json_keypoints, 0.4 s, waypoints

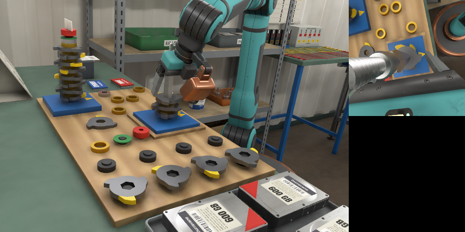R 516 294 981, 10 -44 -89, -98 -20 -1, 94. Camera 833 1107 1255, -35 -86 -38, -93 35 8
{"arm": {"points": [503.3, 347.2, 1088.0, 571.2, 305.7, 981.7, 459.9, 282.8, 980.3]}}

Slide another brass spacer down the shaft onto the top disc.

{"arm": {"points": [549.7, 405.6, 1090.7, 620.9, 375.6, 983.7, 518.2, 335.6, 983.3]}}
